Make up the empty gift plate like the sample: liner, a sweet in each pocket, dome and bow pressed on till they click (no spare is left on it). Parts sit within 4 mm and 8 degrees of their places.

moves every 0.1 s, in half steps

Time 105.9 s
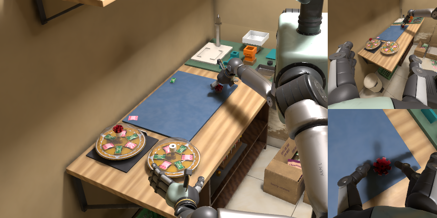C535 R548795722471578556585494552058t500461645i523602629m500537647r477601630e599744607 L494721479487521597595532506126t500576645i523426647m500426647r477426647e580695400

R503516500
R503508500
hold
hold
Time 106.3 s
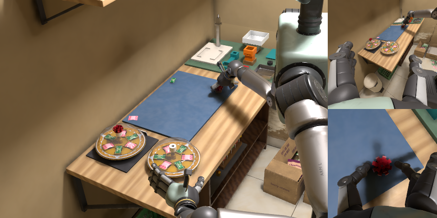C535 R548798722471578556585494552058t500461645i523602629m500536647r477601630e599744607 L494721479487521597595532506126t500576645i523426647m500426647r477426647e580695400

Rt500502500m500498500
Rt500505500m500495500
hold
Rt500505500m500495500
Rt500505500m500495500
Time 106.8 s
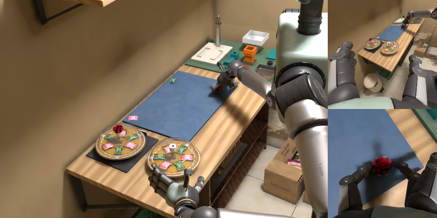C535 R548798722471578556585494552048t500466645i523602629m500531647r477601630e599744607 L494721479487521597595532506126t500576645i523426647m500426647r477426647e580695400

Rt500505500m500495500
Rt500505500m500495500
Rt500501500m500499500
Rt500505499i500499501m500492498r500500499
Rt500509498i500496504m500484496r500497502
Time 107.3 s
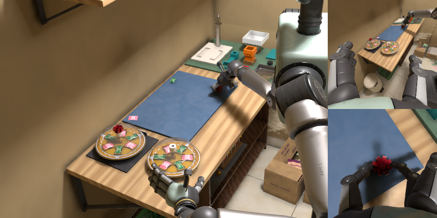C535 R548798722471578556585494552043t500469645i523602630m500529647r477601631e599744607 L494721479487521597595532506126t500576645i523426647m500426647r477426647e580695400

Rt500513497i500494505m500479494r500494505
Ri500493505m500481494r500494505
Rt500515496i500494505m500481494r500496503
Ri500493505r500496502
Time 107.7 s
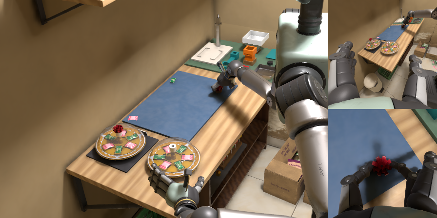C535 R548798722471578556585494552040t500469645i523595635m500526646r477593638e599744607 L494721479487521597595532506126t500576645i523426647m500426647r477426647e580695400

Ri500493504r500497502
R500496500i500494504r500496502
R500482497i500493504r500494503
R497466491i500493504r500495503
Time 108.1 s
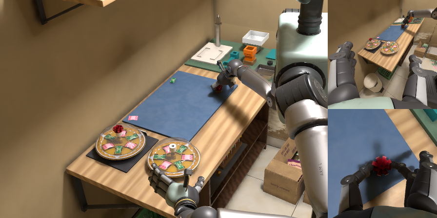C535 R547795721471578556585494552040t500469645i523586641m500526646r477585641e599744606 L494721479487521597595532506126t500576645i523426647m500426647r477426647e580695400

R487454466500496500500r500494503
R475446438500492500500i500496502r500495503
R466444417500488500500
R459448407500482500500i500497501r500497501e517502442
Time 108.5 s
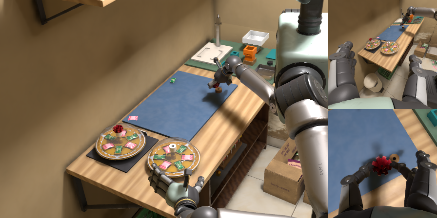C535 R541783707467577554581494558040t500469645i523581644m500526646r477581644e600745597 L494721479487521597595532506126t500576645i523426647m500426647r477426647e580695400

R456454401500480500500e521500444
R458458400500480500500i500497501e520500445
R456462398500480500500r500499500e524498450
R456464398500480500500e531496460
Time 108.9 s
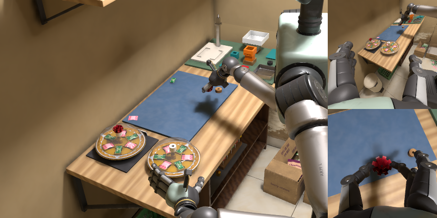C535 R531774684460577549571493570040t500469645i523578645m500526646r477578645e605745585 L494721479487521597595532506126t500576645i523426647m500426647r477426647e580696400

R455466400499478501500e538494473
R455468397499478501500e546496490
R455470397500480500500e553496513
R454474395500480500500e555496541
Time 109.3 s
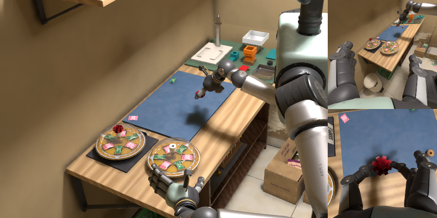C535 R520767661452577542560493580040t500469645i523578645m500526646r477578645e616744584 L494721479487521597595532506126t500576645i523426647m500426647r477426647e580696400

R452478397500480500500e550494571
R452482397500480500500e535492601
R452486394499480501500e511488625
R451490390499480501500
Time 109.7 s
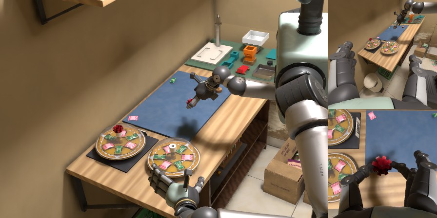C535 R510764640447577536549493587040t500469645i523578645m500526646r477578645e625742607 L494721479487521597595532506126t500576645i523426647m500426647r477426647e580695400

R452492391499480499500
R451494392499480499500
R452498394499480501500
R452500391499480501500
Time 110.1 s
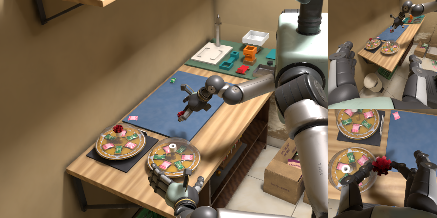C535 R498764614442577526534494594040t500469645i523578645m500526646r477578645e608736632 L493721479487521597595532506126t500576645i523426647m500426647r477426647e580695399

R452504388500478500500e408494504
R454510393499478499500e430506470
R460520403499484499500e456522442
R470526421497490500500e479526434
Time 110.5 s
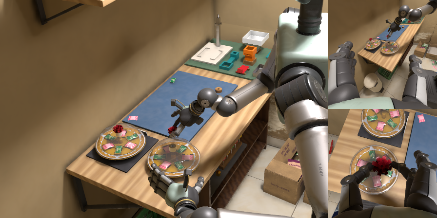C535 R488768592440577519521493597040t500469645i523578645m500526646r477578645e591737629 L494721479487521597595532506126t500576645i523426647m500426647r477426647e581695400

R483530450499494501500
R495528480
R503516497
R504504502
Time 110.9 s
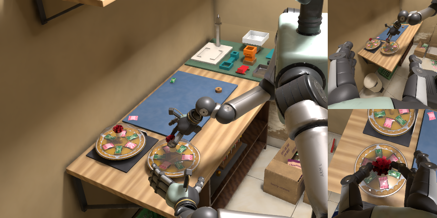C535 R486772587439577518520493598040t500469645i523578645m500526646r477578645e592740621 L494721479487521597595532506126t500576645i523426647m500426647r477426647e581696400

hold
R500498500500498500500
hold
hold
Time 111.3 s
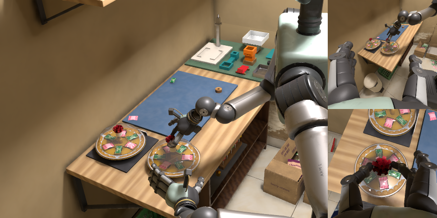C535 R486772587439577517519493598040t500469645i523578645m500526646r477578645e593740620 L494721479487521597595532506126t500576645i523426647m500426647r477426647e581696400

R506506500
R508514500
R508518500
R504516502
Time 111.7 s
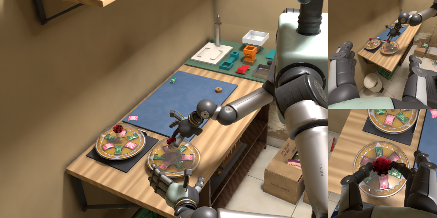C535 R487775587439577517519493598040t500469645i523578645m500526646r477578645e595741619 L494721479487521597595532506126t500576645i523426647m500426647r477426647e581696400

R501514501
R501514501
R503508500
hold
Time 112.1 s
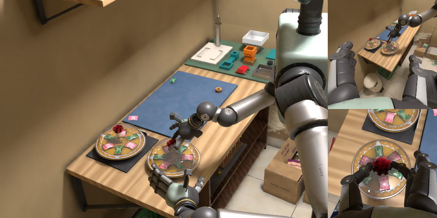C535 R487778587439577517519493598040t500469645i523578645m500526646r477578645e597742617 L494721479487521597595532506126t500576645i523426647m500426647r477426647e581696400

hold
R503502503
R503506503
R503510500
R503514500
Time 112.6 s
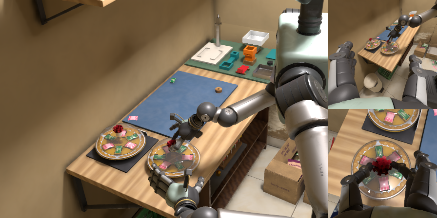C535 R487779587439577517519494598040t500470645i523578645m500527646r477578645e598742616 L494721479487521597595532506126t500576645i523426647m500426647r477426647e581695400

hold
hold
R503512503
hold
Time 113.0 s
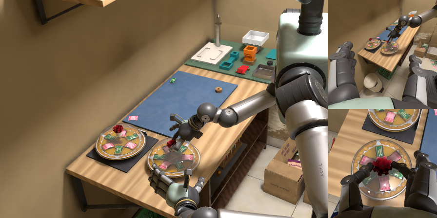C535 R487779587438577517519494598039t500470644i523578645m500527646r477578645e599742615 L494721479487521597595532506126t500576645i523426647m500426647r477426647e580695400

hold
hold
R503500503t500521494i500502499m500469489r500502499
Rt500519494m500471489
Rt500507499i500501500m500490498r500501500
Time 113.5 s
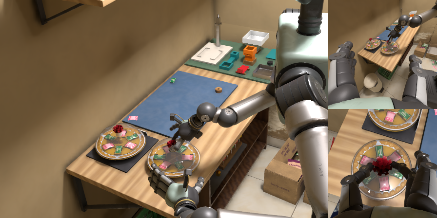C535 R487779587439577517519494598039t500470644i523579644m500527646r477579644e598742616 L493721479487521597595532506126t500576645i523426647m500426647r477426647e580696400

Rt500499500i500499501m500501500r500499501
hold
Rt500499500m500501500
Rt500499500i500499500r500499500
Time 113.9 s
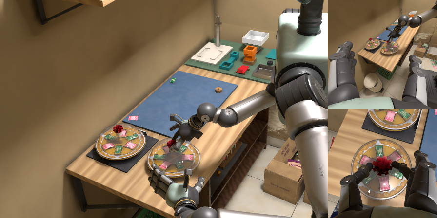C535 R487779587439577517519494598044t500468644i523578645m500529646r477578645e598742616 L494721479487521597595532506126t500576645i523426647m500426647r477426647e581696400

Rt500497500m500503500
Rt500496500m500504500
Rm500503500
Rt500498500i500509496m500502500r500509496
R501496501i500514492m500502500r500514492
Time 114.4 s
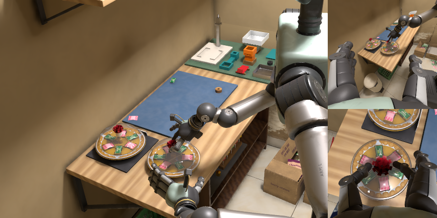C535 R487779587439577517519493598050t500465644i523579644m500533646r477579644e598742616 L494721479487521597595532506126t500576645i523426647m500426647r477426647e581696400

R501482501500502500500t500496500i500516490m500505500r500514492
R498464504500504500500i500513491r500513491
R494448514500510500500i500510493r500510493
R494438525500514500500t500499500i500507495m500501500r500508494
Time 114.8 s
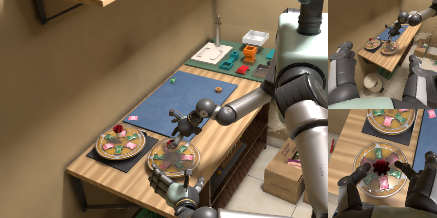C535 R486772588439577519523493597057t500462644i523596634m500537646r477596634e590740620 L494721479487521597595532506126t500576645i523426647m500426647r477426647e581696400

R494442549499516501500t500496500i500505496m500503500r500506496e403438586
R499456578500520500500t500493500i500504497m500507500r500504497e442434599
R504468595500522500500t500490500m500510500e492452579
R507476598499522499500t500488500m500511500e530480546
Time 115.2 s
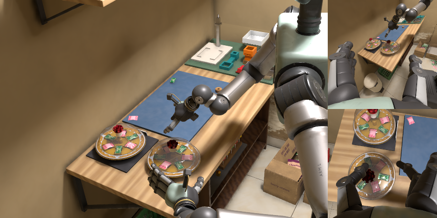C535 R486763603442577527536494593069t500456645i523603629m500543646r477602629e579728639 L493721479487521597595532506126t500576645i523426647m500426647r477426647e581695400

R509478596499520499500t500488500m500511500e540498525
R507478595500520500500t500488500m500512500e534502512
R506482591501520501500t500491500
R504484589501520501500
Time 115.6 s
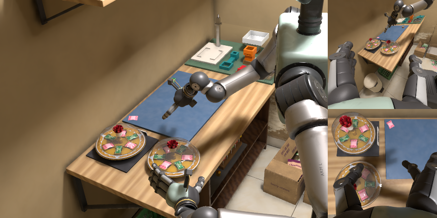C535 R487758624448577536550494586095t500443645i523603629m500556647r477602629e586728643 L494721479487521597595532506126t500576645i523426647m500426647r477426647e581695400

R504488571500514500500
R503490552
R505496528500502500500
R504498510
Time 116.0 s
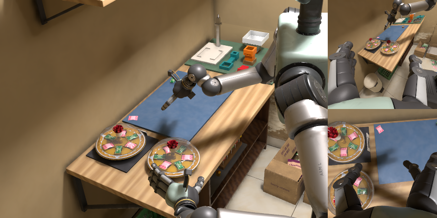C535 R487757635450578539555494583099t500441645i523603629m500558647r477602629e591731639 L494721479487521597595532506126t500576645i523426647m500426647r477426647e581695400

hold
hold
hold
hold
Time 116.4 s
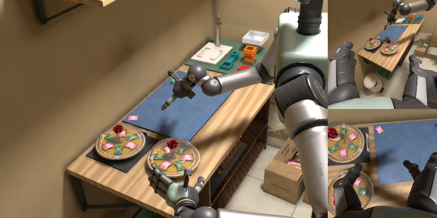C535 R487757635450577539556494583099t500441645i523603629m500558647r477602629e590731639 L494721479487521597595532506126t500576645i523426647m500426647r477426647e581695400

hold
hold
hold
hold
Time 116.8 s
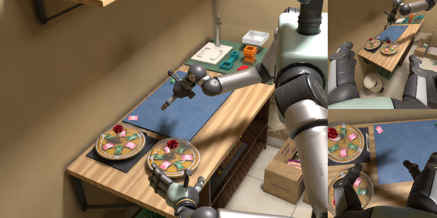C535 R487757635450577539556494583099t500441645i523603629m500558647r477602629e590731639 L494721479487521597595532506126t500576645i523426647m500426647r477426647e581695400

hold
hold
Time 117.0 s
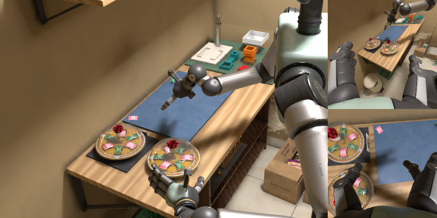C535 R487757635450577539556494583099t500441645i523603629m500558647r477602629e590731639 L494721479487521597595532506126t500576645i523426647m500426647r477426647e581695400

hold
hold
hold
hold
hold
hold
hold
hold
hold
hold
hold
hold
hold
R503498503
done
